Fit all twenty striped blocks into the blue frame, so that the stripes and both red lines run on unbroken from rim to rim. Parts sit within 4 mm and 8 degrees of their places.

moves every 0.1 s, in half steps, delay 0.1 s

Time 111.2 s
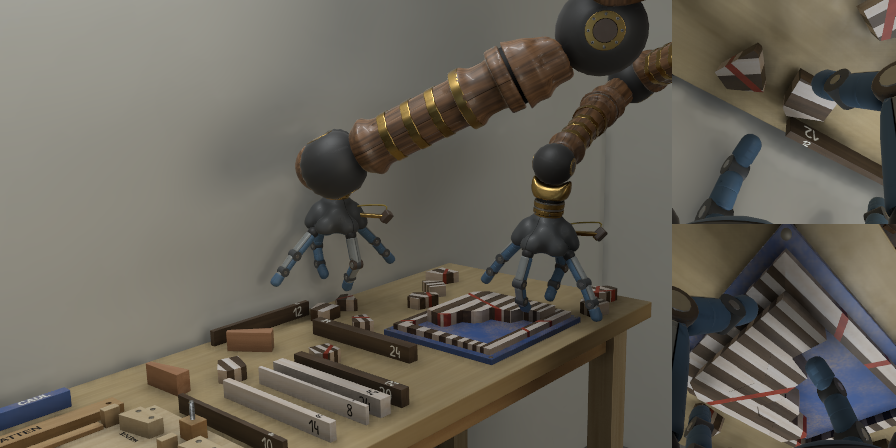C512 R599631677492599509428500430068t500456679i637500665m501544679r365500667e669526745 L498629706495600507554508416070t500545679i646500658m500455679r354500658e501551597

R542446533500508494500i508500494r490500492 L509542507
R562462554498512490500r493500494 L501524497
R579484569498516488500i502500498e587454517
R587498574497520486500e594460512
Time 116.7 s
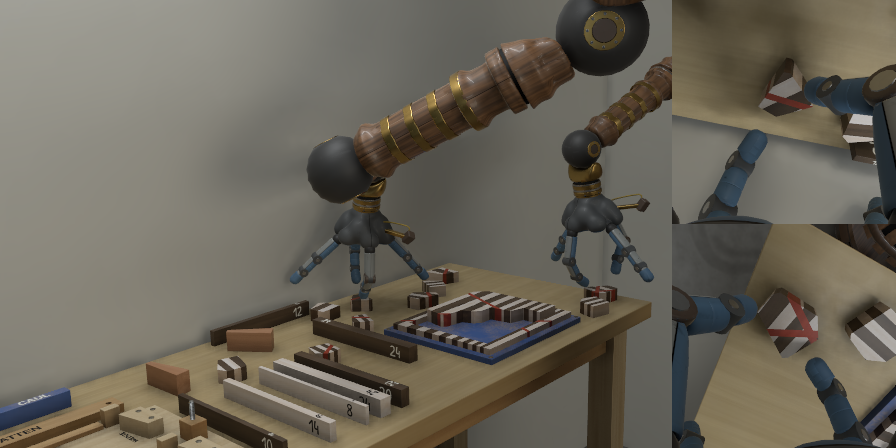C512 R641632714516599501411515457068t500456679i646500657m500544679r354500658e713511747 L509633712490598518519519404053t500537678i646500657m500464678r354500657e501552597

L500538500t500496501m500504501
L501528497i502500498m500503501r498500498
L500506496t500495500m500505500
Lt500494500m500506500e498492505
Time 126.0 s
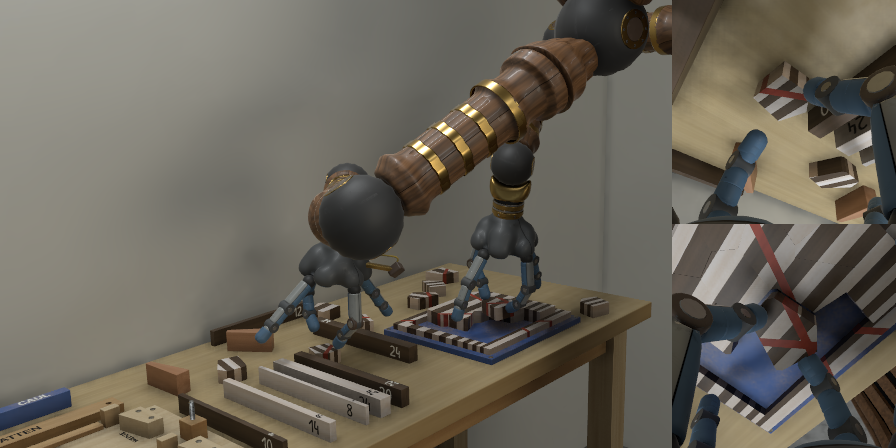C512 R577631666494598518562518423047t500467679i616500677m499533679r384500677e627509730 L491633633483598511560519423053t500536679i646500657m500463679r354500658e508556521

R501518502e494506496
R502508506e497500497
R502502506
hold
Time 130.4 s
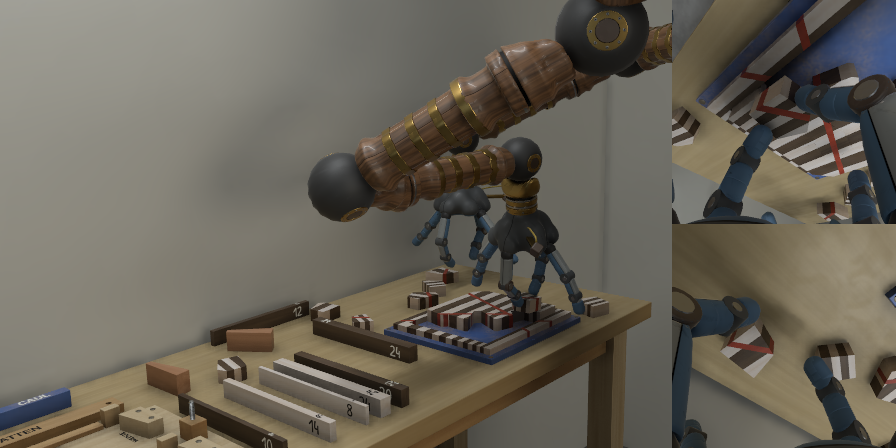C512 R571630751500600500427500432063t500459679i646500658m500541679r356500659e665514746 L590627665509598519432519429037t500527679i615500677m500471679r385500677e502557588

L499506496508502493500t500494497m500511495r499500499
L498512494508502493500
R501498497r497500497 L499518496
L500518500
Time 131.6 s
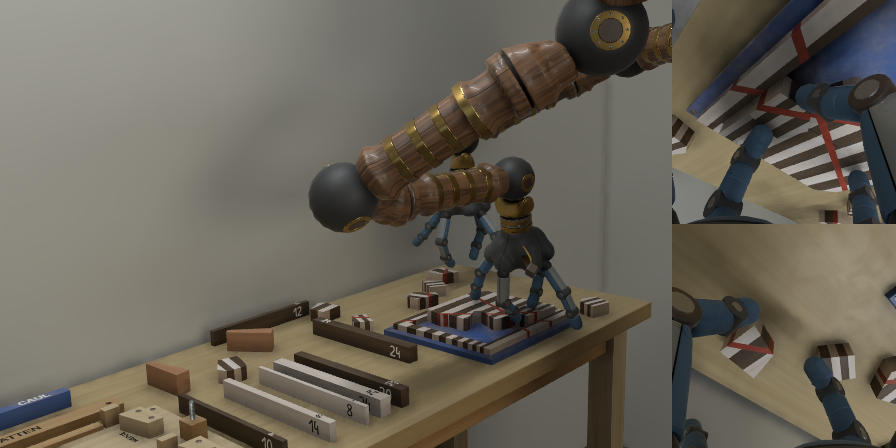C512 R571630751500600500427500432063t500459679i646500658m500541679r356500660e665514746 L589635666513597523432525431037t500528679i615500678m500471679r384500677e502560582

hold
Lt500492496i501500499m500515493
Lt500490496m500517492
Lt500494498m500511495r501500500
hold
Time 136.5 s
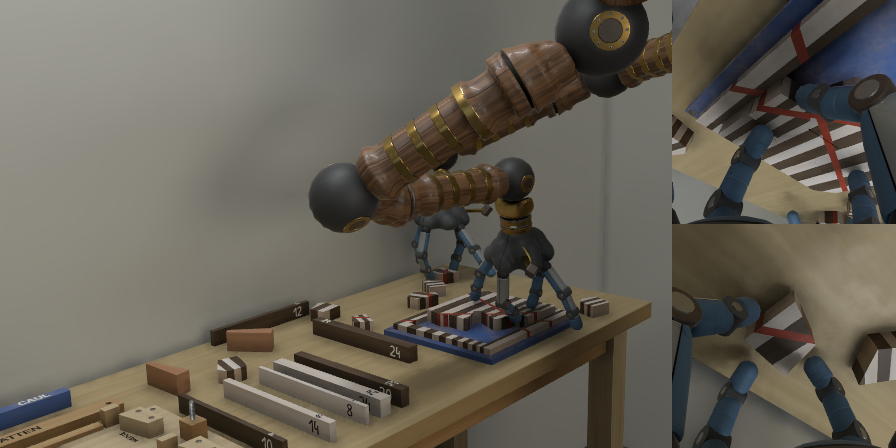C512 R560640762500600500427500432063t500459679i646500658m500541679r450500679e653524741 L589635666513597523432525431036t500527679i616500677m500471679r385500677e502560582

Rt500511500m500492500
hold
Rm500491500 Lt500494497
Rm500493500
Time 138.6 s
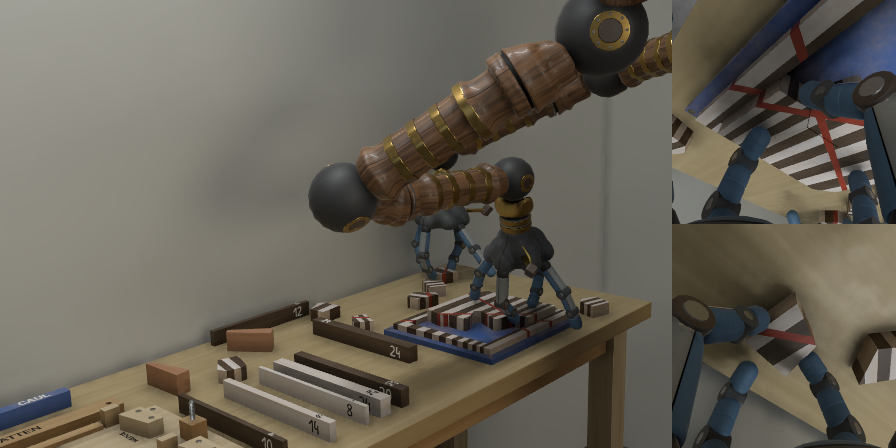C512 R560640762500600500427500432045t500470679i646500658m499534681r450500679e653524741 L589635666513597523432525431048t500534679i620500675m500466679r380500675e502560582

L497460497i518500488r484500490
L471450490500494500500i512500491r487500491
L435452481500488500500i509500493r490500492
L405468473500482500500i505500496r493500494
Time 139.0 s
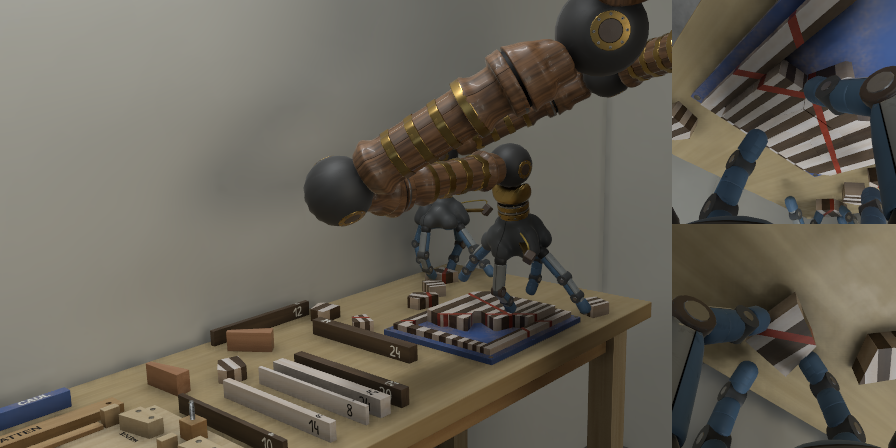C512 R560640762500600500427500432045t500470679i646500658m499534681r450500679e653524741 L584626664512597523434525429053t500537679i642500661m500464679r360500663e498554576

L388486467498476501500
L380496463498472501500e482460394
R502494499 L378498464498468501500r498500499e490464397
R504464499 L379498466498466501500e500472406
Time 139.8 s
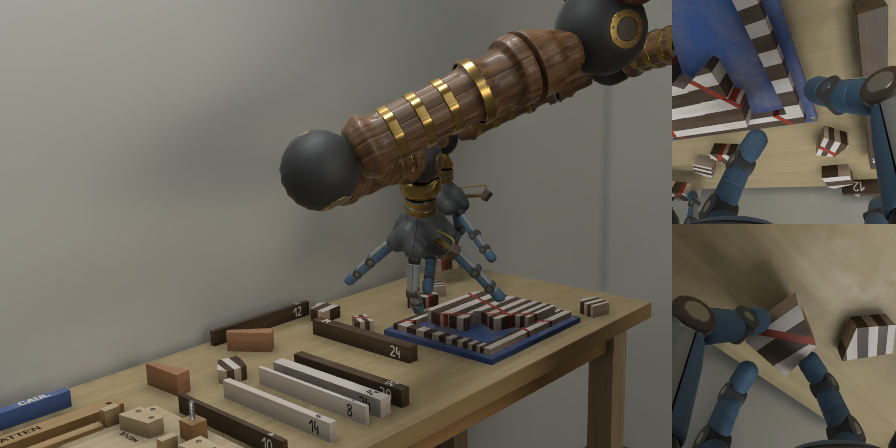C512 R559627755500600501433500426045t500470679i646500658m499535681r450500679e655513743 L531623650500597524475524406053t500537679i646500658m500464679r354500657e496542534

R479486384499444498500e466490489 L381496467498462501500
R477498381499436498500e460500485 L381496467498462501500
R477498381498430501500e458500484 L379496468496462501500
R479500380498428501500e454500481 L379496468497466503500
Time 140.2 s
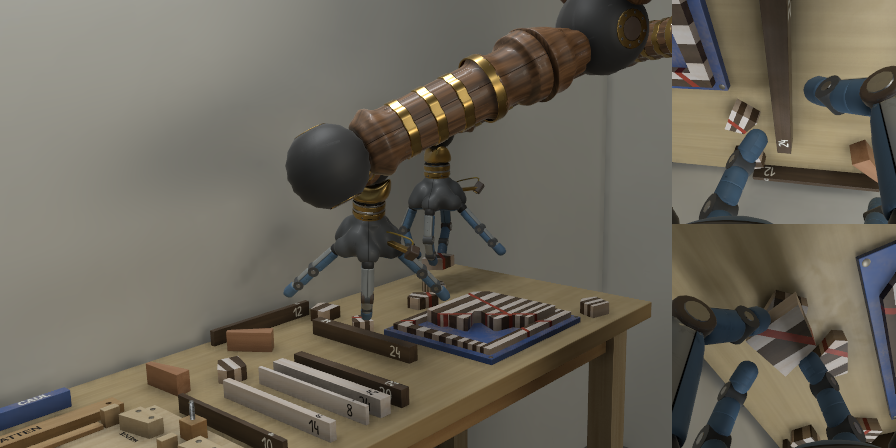C512 R554624733500600501466501406045t500470679i646500658m499535681r450500679e650511742 L507622644495597523500523403053t500537679i646500658m500464679r354500657e498540525

R480500382499426498500e446504475 L383496466499470503500
R480498382499426498500e447504473 L386494468499472503500
R479498380498428501500e441504468 L393494471499476503500
R477498381498432501500e437506463 L417496477499484503500
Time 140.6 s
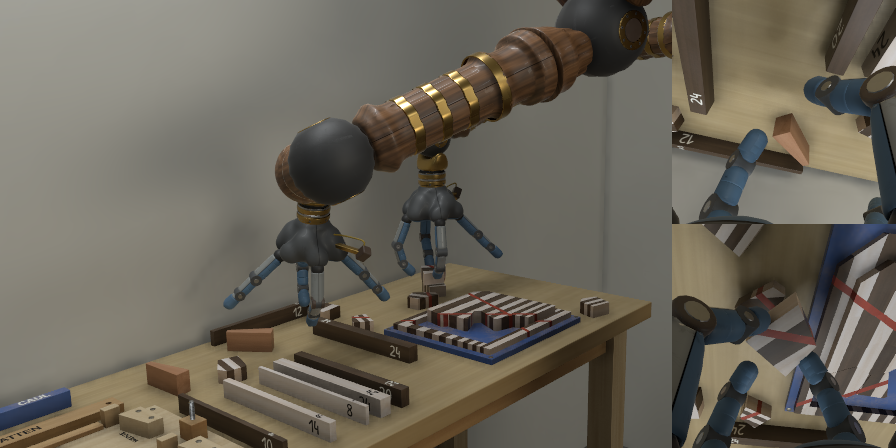C512 R549624707500600501523501403045t500470679i646500658m499535681r450500679e639510737 L480622636489598519524521405053t500537679i646500658m500464679r354500657e499537520

R478500382500436500500e439508461 L443498485501490502500
R480498388500446500500e437504457 L471496491
R483500396498456501500e438508455
R487504419498470501500
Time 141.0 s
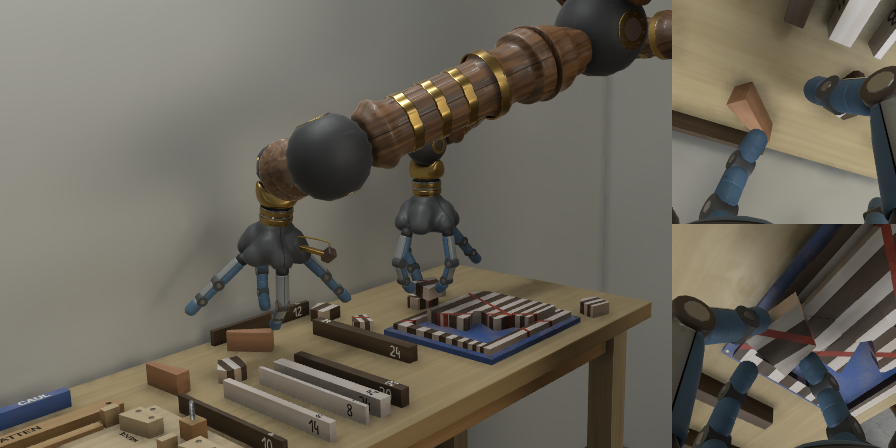C512 R542624678500600501569500428045t500471679i646500658m499535681r450500679e623511726 L465622632488598518532521408053t500537679i646500658m500464679r354500657e499536519

R494510449498484501500
R498508477498494501500
L503498501
hold
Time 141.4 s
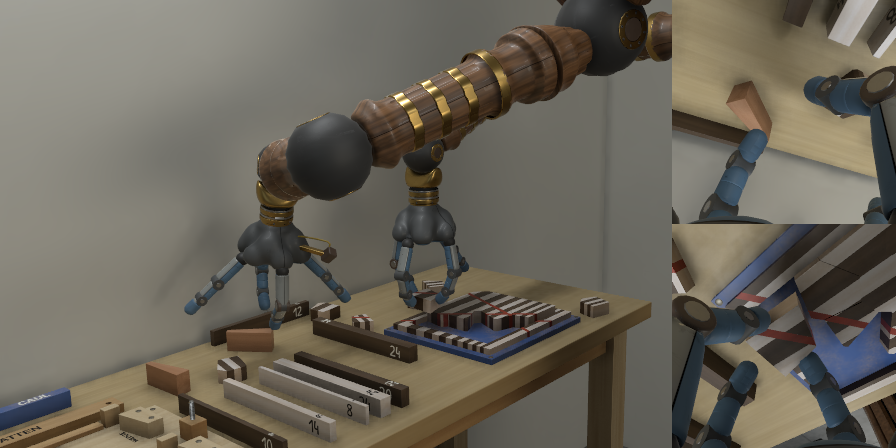C512 R541626668500600500577500436045t500471678i646500658m499535681r450500679e619513723 L466621633487598518532521408053t500537679i646500658m500464679r354500657e499536520

hold
Rt500501500m501491497r461500504
Rt500505498i497500502m501486494r408500482
R504498499t500506497i492500507m501484493r424500487
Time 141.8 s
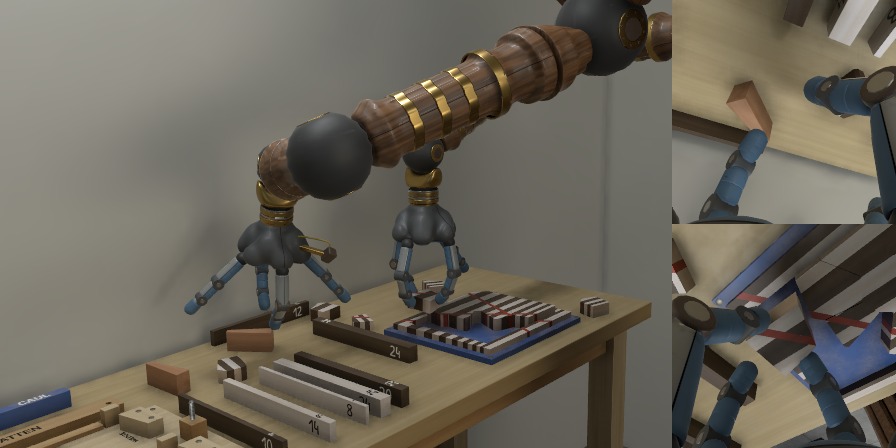C512 R541626668500600500577500436045t500469679i646500658m499534681r432500684e619513723 L466621633487598518532521408053t500537679i646500658m500464679r354500657e499536520

Rt500508496i492500507m500486494r461500488
Ri492500506r501500500
Rt500510496i492500506m500485494r506500503
Rt500511495i492500506m500483493r506500503
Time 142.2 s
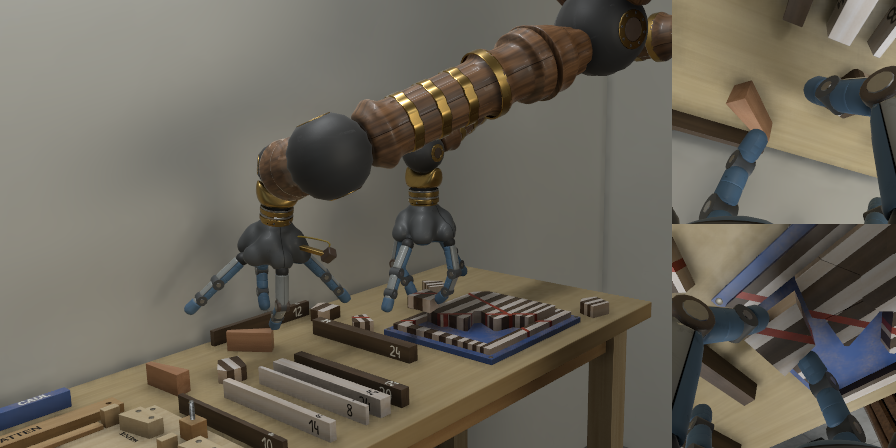C512 R541626668500600500577500436044t500469679i638500665m500533680r373500672e619513723 L466621633487598518532521408053t500537679i646500658m500464679r354500657e499536520

Rt500512494i503500497m500482492r497500498
Ri503500498r497500498
Rt500512495
Rr497500498
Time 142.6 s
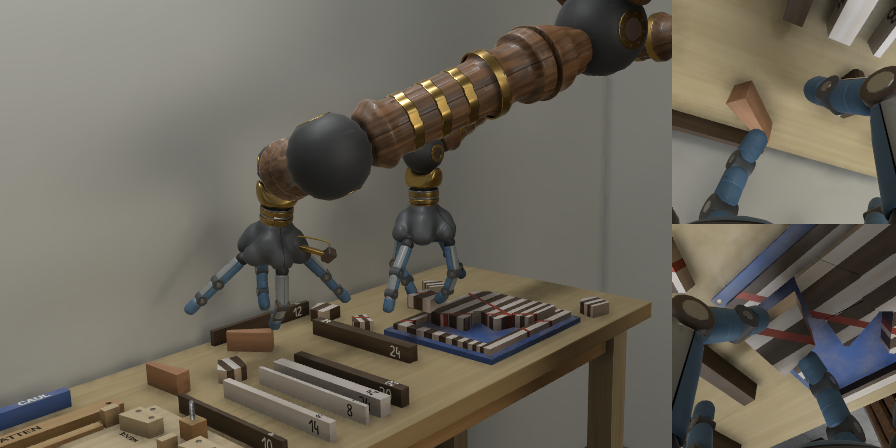C512 R541626668500600500577500436044t500470678i634500668m499533680r375500672e619513723 L466621633487598518532521408053t500537679i646500658m500464679r354500657e499536520

Ri503500498r497500498
Ri503500498r497500497
R502498499503498501500r497500497
Ri503500498r497500497
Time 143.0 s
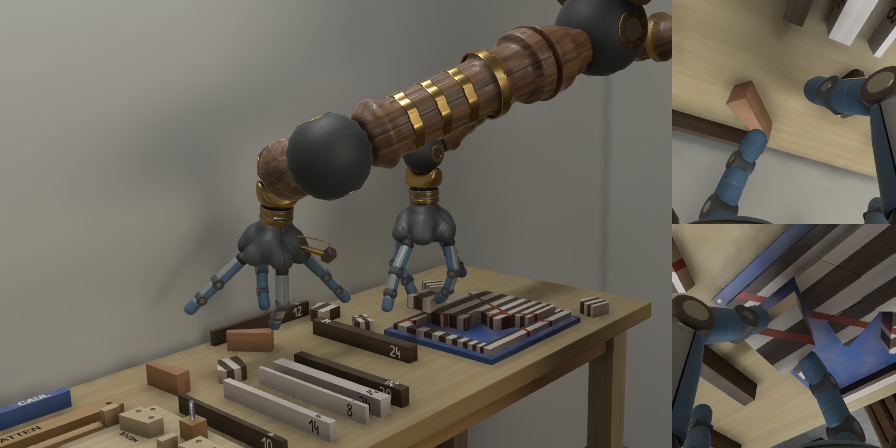C512 R541626668500600500577500436044t500469679i637500665m499533680r372500670e619512723 L466621633487598518532521407053t500537679i646500658m500464679r354500657e499536520

R504498499500500500500
hold
hold
hold
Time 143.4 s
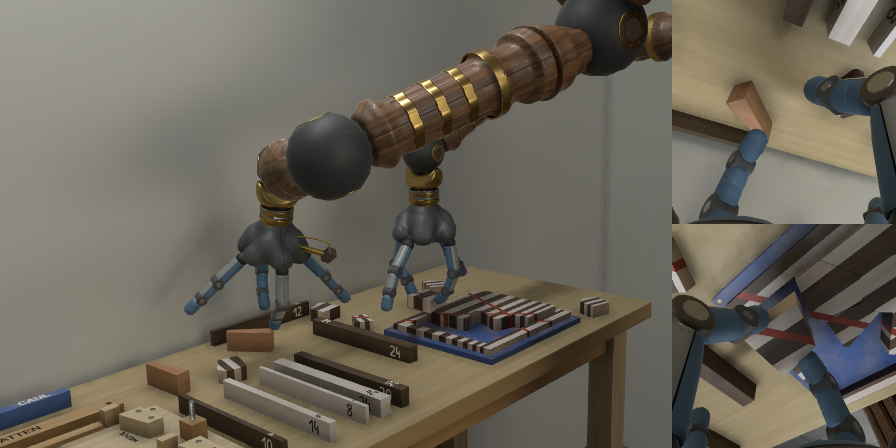C512 R541626668500600500577500437044t500469679i638500665m499533680r369500667e619512723 L466621633487598518532521408053t500537679i646500658m500464679r354500657e499536520

R503510501499498498500
R503524501497496497500
R502528499
R503522501
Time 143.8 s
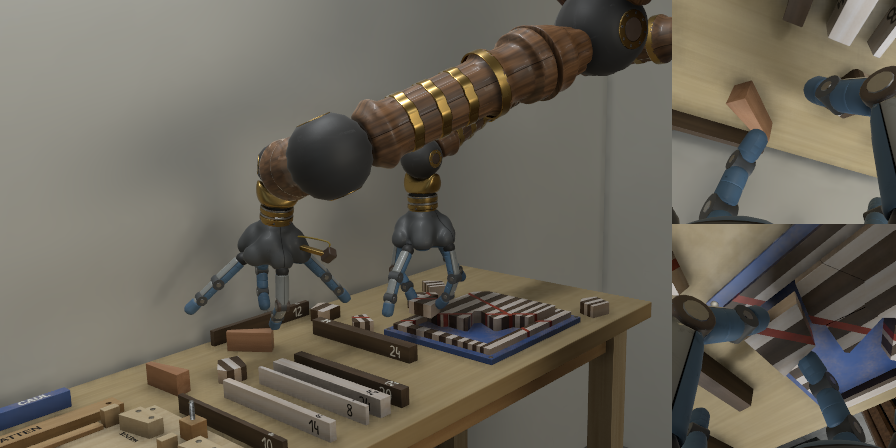C512 R541630668502600499578498438044t500469679i638500665m499533680r369500667e619516722 L466621633487598518532521408053t500537679i646500658m500464679r354500657e499536520

R504514500
R505508502
R505510502
R504516500e493510492
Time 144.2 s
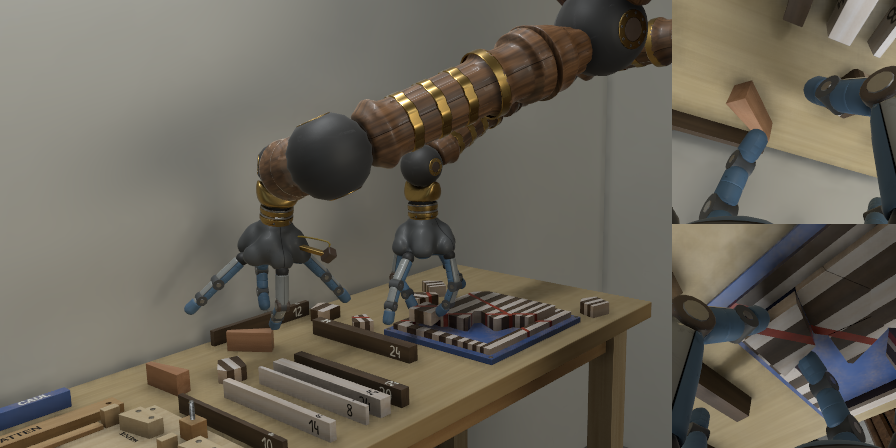C512 R541633669501600499578498438044t500469679i638500665m499533680r369500667e619518722 L466621633487598518532521408053t500537679i646500658m500464679r354500657e499536520

R503516501e493508492
R501514504
hold
hold
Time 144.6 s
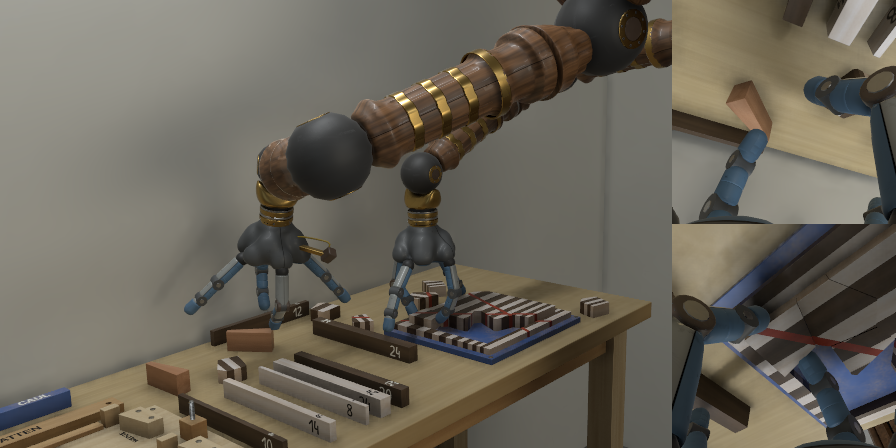C512 R541637669501600499578498438044t500470679i638500665m499533680r369500667e619520721 L466622633487598518532521408053t500537679i646500658m500464679r354500657e499536520

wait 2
Rt500509496m500486494r495500496 Lt500498499m500502499
Rt500503499i501500499m500495498r498500499 Lm500501500
Rt500499500i501500500m500501500r501500501 Lt500498500m500501500
Rt500499500m500501500
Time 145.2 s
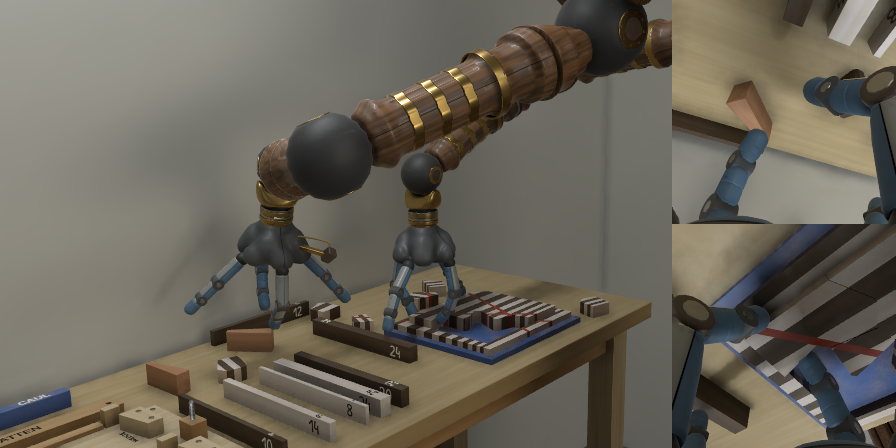C512 R541637669501600499578498438045t500469679i637500665m499533680r366500665e619519721 L466621633487598518532521408051t500535679i646500658m500465679r354500657e499536520

Rt500498500i501500499m500501500
Rt500498500m500502500
R504494499t500494500i502500498m500505499r497500498
R502488499t500490500i505500496m501509499r491500495
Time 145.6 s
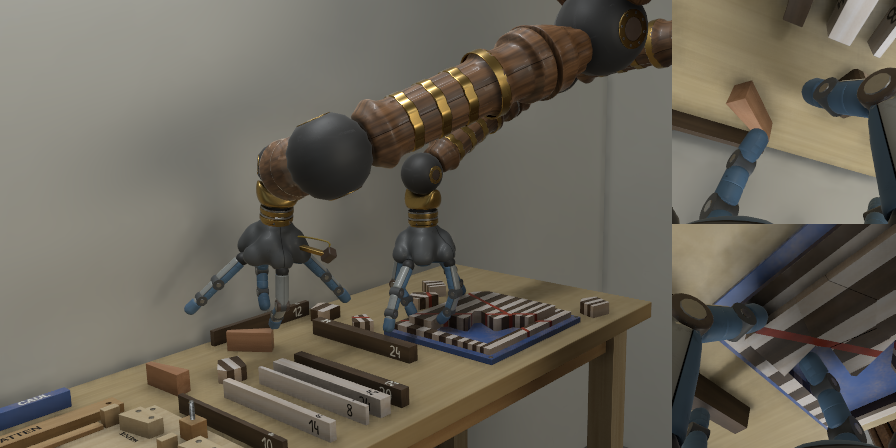C512 R541637669501600499578498438049t500467679i638500665m499536681r369500667e619519721 L466621633487598518532521407050t500535679i646500658m500465679r354500657e499536520

R502474499t500491500i506500495m501508499r489500494
R506460504500502500500i506500495r494500496
R515446529503518501500m500502499r494500495e516464520
R525442557503536503500i503500498e534458534
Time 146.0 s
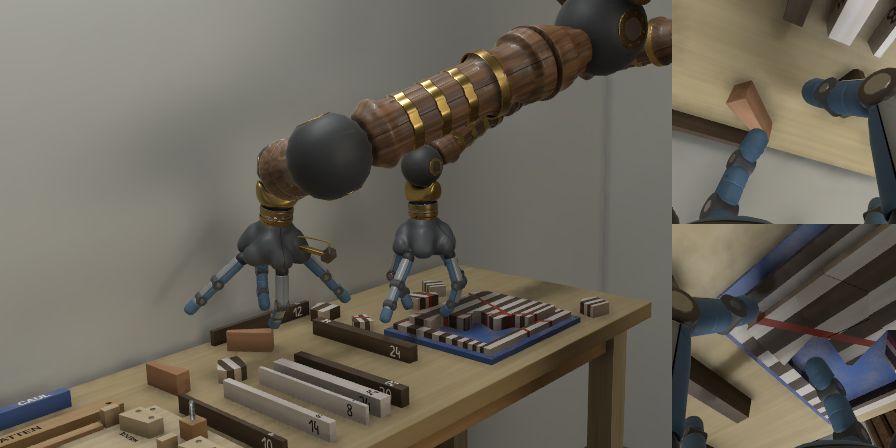C512 R542630670501600499577499436068t500457679i644500660m500544679r359500662e621514724 L466622633487598518532521408050t500534679i646500658m500465679r354500657e499536520

R532458582505560502500e552472543
R539482594507580502500i501500499e552488538 L508496504
R537492593506588500500r497500497e545494530 L526498524
R534496586508588499500e536496523 L549502546
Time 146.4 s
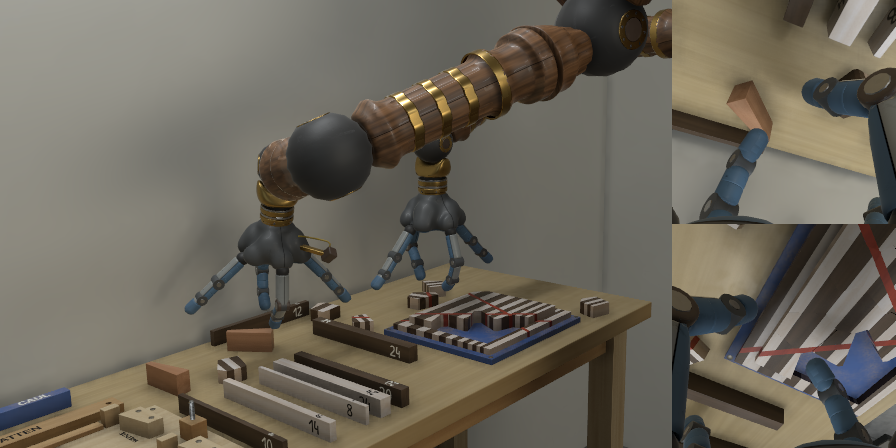C512 R547623686500600503544503410068t500457679i645500659m500544679r360500662e630509732 L466621633487598518532521408050t500534679i646500658m500465679r354500657e499536520

R532496580508588497500i503500497e530500517 L569502566
R532496580507588495500i503500497r493500494e526504514 L582502578
R532494582507586495500e524502513 L589502584
R534496586506586493500e521504511 L591504584
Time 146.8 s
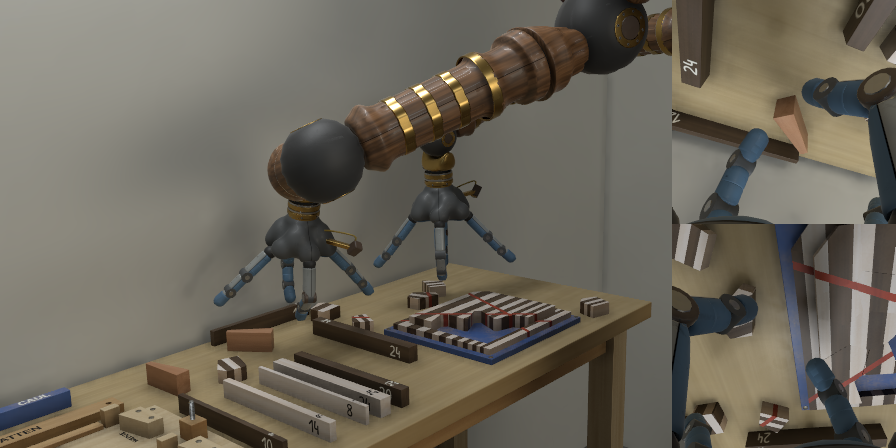C512 R555622707506600507469509405068t500456679i644500660m500544679r359500662e641508738 L482622649487598518532521408050t500534679i645500658m500465679r354500657e495540535

R534494592506584493500e528506513 L589502584
R536494591504576494500e526508512 L586504583
R533496577502558495500e525506510 L582514576
R525498557500536496500e510506505 L571528565500500500500
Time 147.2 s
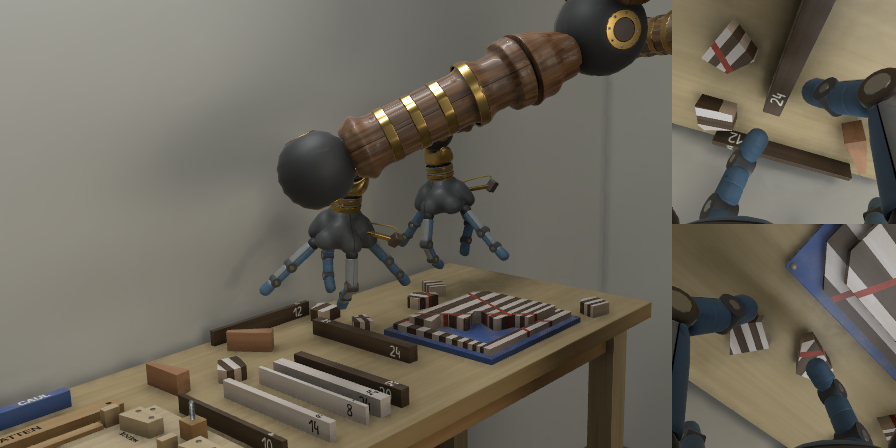C512 R563621727514599504421514441068t500456679i643500660m500544679r354500658e648509741 L501624668487598518532521407050t500534679i645500658m500465679r354500657e494546555

R513498529501516497500e500506500 L544538537
R505496507 L517542513
L502524499
L503508497
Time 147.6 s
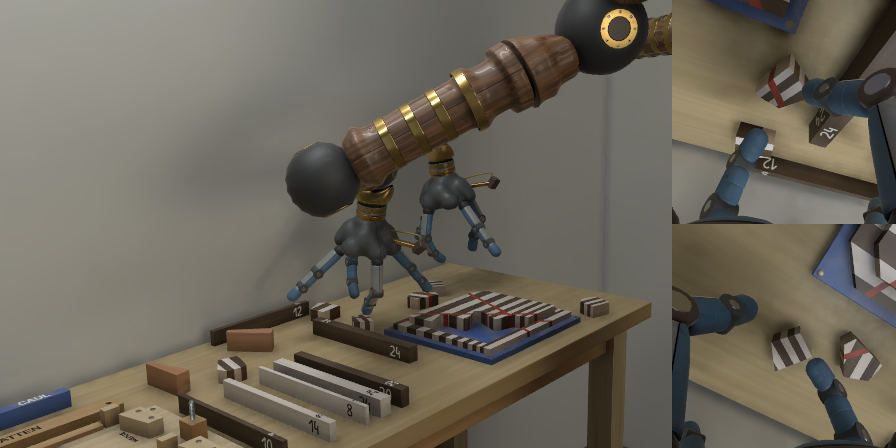C512 R565621733516599502414515450068t500456679i643500660m500544679r354500658e649509741 L508631675487598517532520407050t500534679i646500658m500465679r354500657e495550561

L502498499
hold
hold
hold
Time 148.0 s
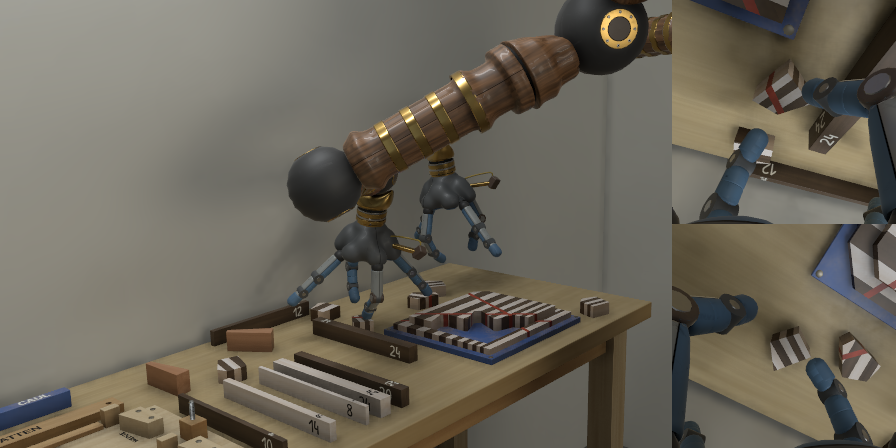C512 R565621733516599502415515450068t500456679i643500660m500544679r354500658e649509741 L508633675487598517532521407050t500534679i646500658m500465679r354500657e496551561

L500524500t500494500m500505500
L499544503
L503532501t500494500m500505500
L504508499t500494500m500506500
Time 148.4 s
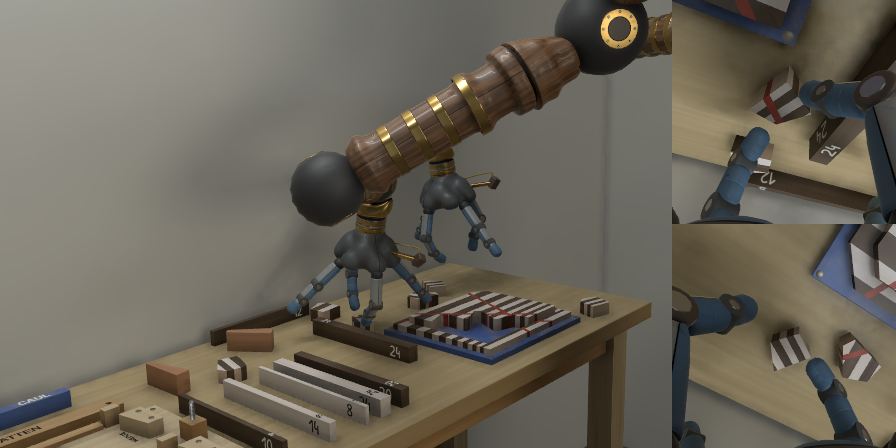C512 R565621733516599502415515450068t500456679i643500660m500544679r354500658e649509741 L508638675487598517532521407043t500530679i646500658m500468679r354500657e497554562

Lt500494500m500505500
L503496497t500499500m500502500
Lt500495497i498500501m500508496r501500501
Lt500494496i494500505m500509495r504500504
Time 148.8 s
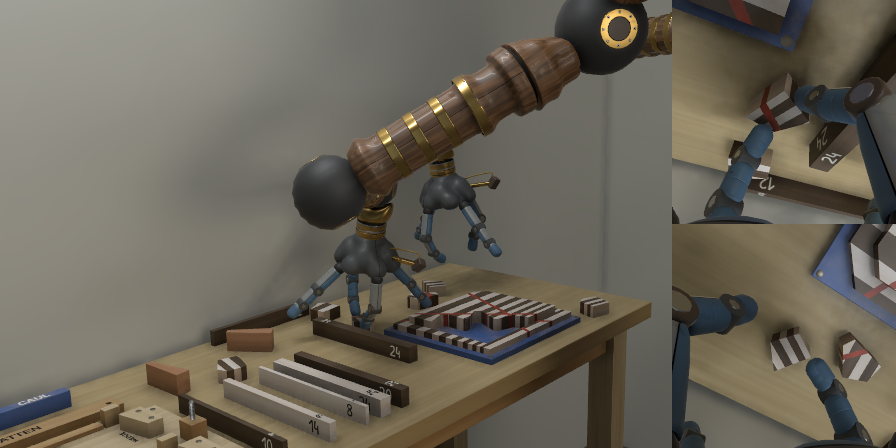C512 R565621733516599502415515450068t500456679i643500660m500544679r354500658e649509741 L508639675487598518532521407034t500526680i645500658m500472680r354500657e497554561

Lt500491496i492500506m500512495r506500505
Li493500505m500513494r507500506
Lt500491496i492500506m500514493r507500505
Li493500505m500516492r507500506
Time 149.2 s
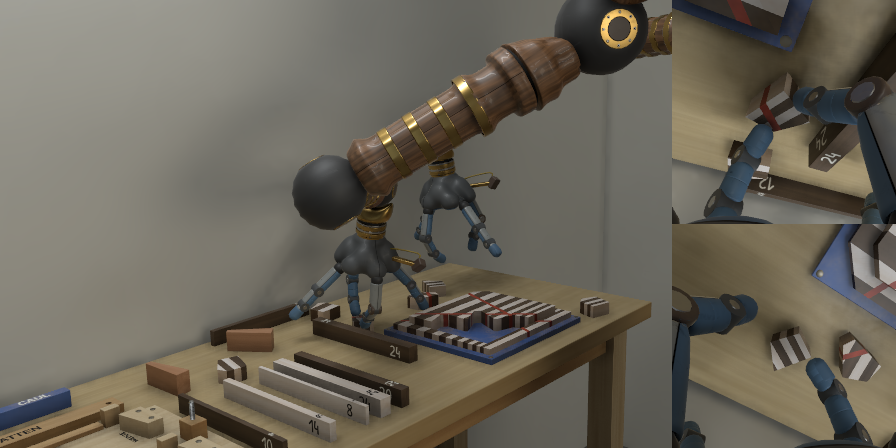C512 R565621733516599502415515450068t500456679i643500660m500544679r354500658e649509741 L508639675487598518532521408032t500524678i637500664m500472679r360500663e497554561

L503496501t500491496i494500504m500518492r507500505
L504488500t500490495i493500505m499519491r508500505
L506456498500502500500t500489495i493500505m499520490r505500503e488478507
L516428496500506500500t500489494i493500504m498521489r506500504e480464503
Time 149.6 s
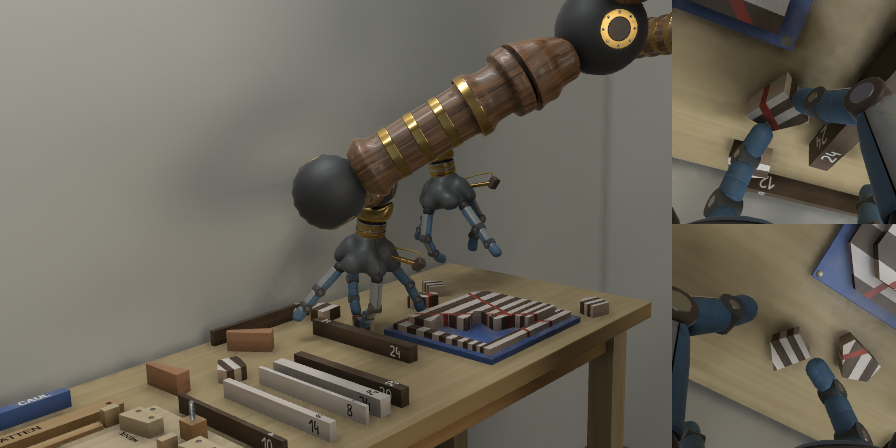C512 R565621733516599502415515450068t500456679i643500660m500544679r354500658e649509741 L508637675487598518532521407032t500524678i630500670m501472680r370500670e496552561

L555430486500520500500t500488494i492500504m498522488r507500504e483468500
L597448475499534498500i494500503m498523487r507500504e489476498
L619472469498548501500t500488494i494500503
L624490467500558500500i495500503r505500502
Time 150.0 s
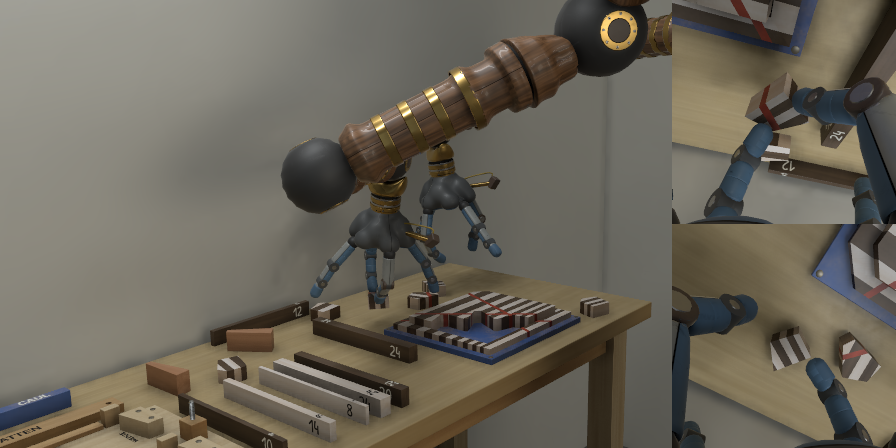C512 R565621733516599502415515450068t500456679i643500660m500544679r354500658e649509741 L523624671491598520513521403032t500523678i621500674m501472680r377500674e493546560

L626498466499562498500
L626498466497564499500i497500501r505500502e491482529
L629500469499566498500r504500502e492480541
L627500470499562498500
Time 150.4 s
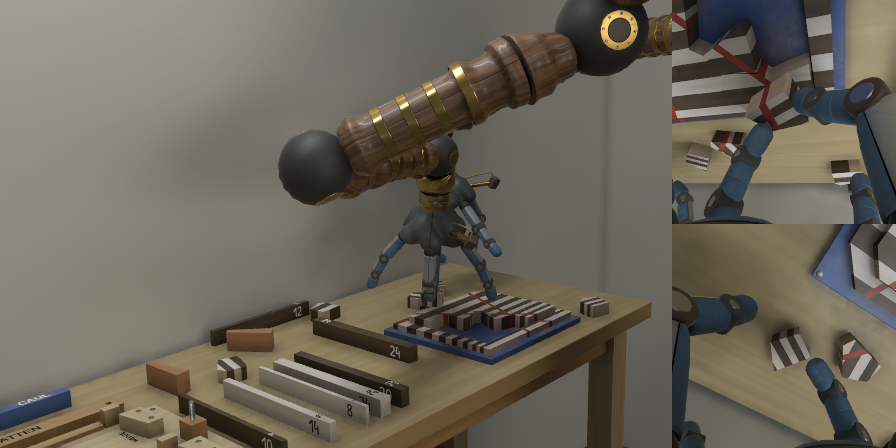C512 R565621733516599502415515450068t500456679i643500660m500544679r354500658e649509741 L551623664500598522467521408032t500523678i616500677m501472680r382500676e492543564

L623502469499554498500
L615506470500544500500
L585514477500530500500
R502498499 L550522486497516499500
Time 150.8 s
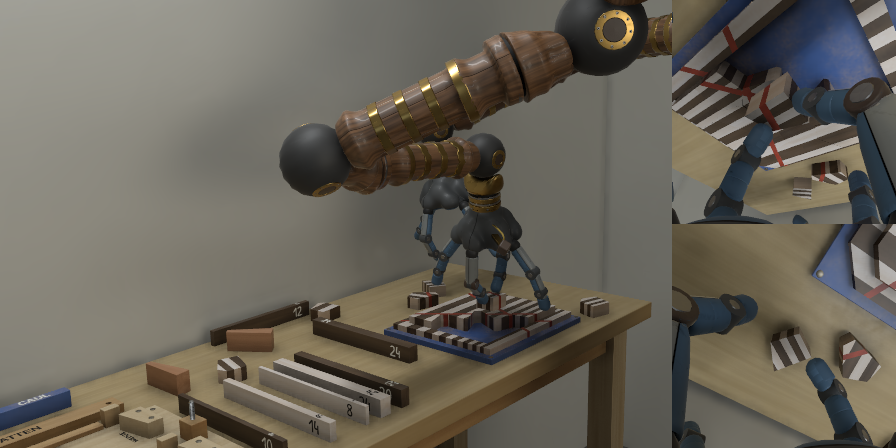C512 R565621733516599502415515450068t500456679i643500660m500544679r354500658e649509741 L574624658508598521437521425032t500523678i616500677m501472680r384500677e493544574

L523516494
hold
hold
Lm498524486
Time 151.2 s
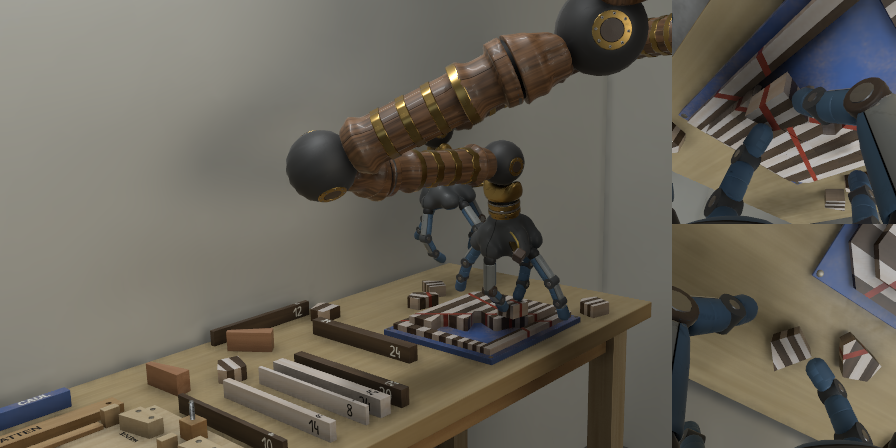C512 R565621733516599502415515450068t500456679i643500660m500544679r354500658e649509741 L581627656509598519432520430032t500523678i616500677m501472680r384500677e494547577

L502500499502500499500
L500504500508500497500
L499508498511498496500
L499516498509498497500
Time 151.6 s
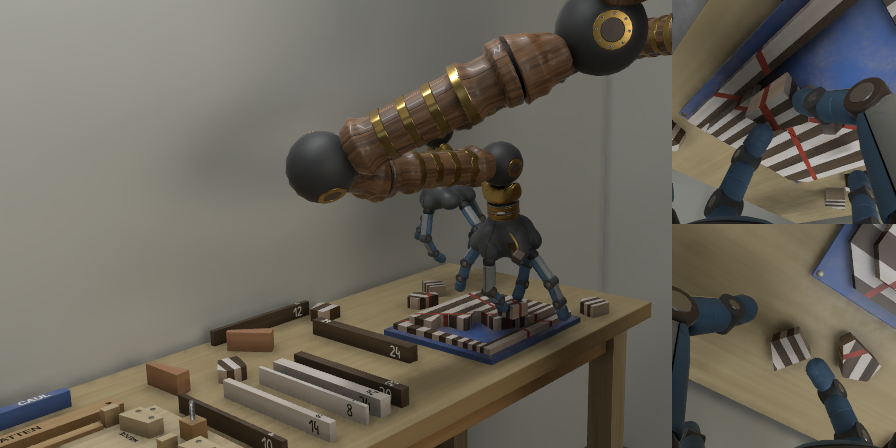C512 R565621733516599502415515450068t500456679i643500660m500544679r354500658e649509741 L580628657510597521432523430032t500523678i616500677m501472680r384500677e494548575

L501522497
L501526497
L503526501t500489495
L506518504
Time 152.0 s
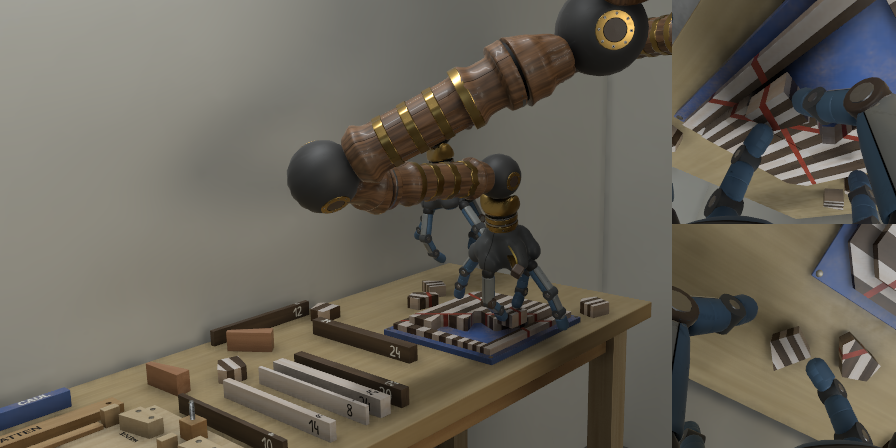C512 R565621733516599502415515450068t500456679i643500660m500544679r354500658e649509741 L580633657512596525433527430032t500523678i616500677m500472680r384500677e496551570

L508508505
L506502504
hold
L502500499
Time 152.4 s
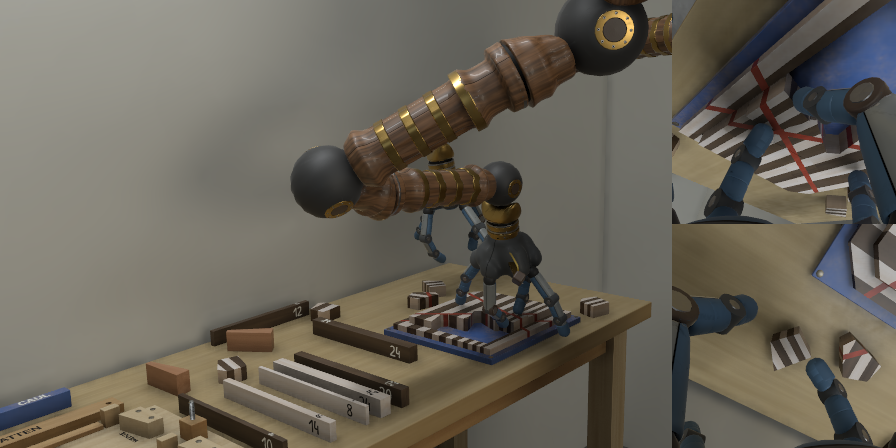C512 R565621733516599502415515450068t500456679i643500660m500544679r354500658e649509741 L581635657512596525433527430032t500524679i616500677m501473679r384500677e496552571

hold
Lt500491496m498518491
Lt500497499m499506497
L503498501501500502500t500501500m500499500
Lt500501500m500498500
